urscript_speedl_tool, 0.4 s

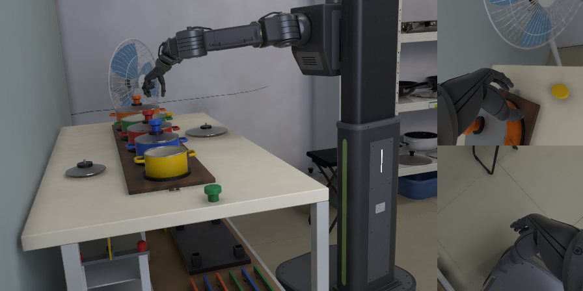R 532 736 1934, -76 64 -14, 53 73 43, 81, tips 13 -10 103, 18 89 104, 3 90 105, -11 90 102, -24 88 86. L -268 208 1788, 0 100 0, 94 0 -34, 49, tips 12 -8 105, 20 -70 105, 6 -70 105, -9 -34 53, -18 -33 49. Base. Camera 1177, -1 24 97, 100 6 0

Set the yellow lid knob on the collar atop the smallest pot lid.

speedl(in_tool([0.000, 0.000, 0.000, 0.00, 0.00, 0.00]), a=5) # right
rq_move(0) # right
set_thumb([0.000, 0.000, 0.000]) # right
set_index([0.000, 0.000, 0.000]) # right
set_middle([0.000, 0.000, 0.000]) # right
set_ring([0.000, 0.000, 0.000]) # right
set_little([0.000, 0.000, 0.000]) # right
speedl(in_tool([0.147, 0.012, 0.089, 0.01, 0.01, 0.16]), a=5) # left
rq_move(98) # left
set_thumb([0.000, 0.000, 0.000]) # left
set_index([0.000, 0.000, 0.000]) # left
set_middle([0.000, 0.000, 0.000]) # left
set_ring([0.000, 0.000, 0.000]) # left
set_little([0.001, 0.000, 0.003]) # left
set_base([0.000, 0.000, 0.000])
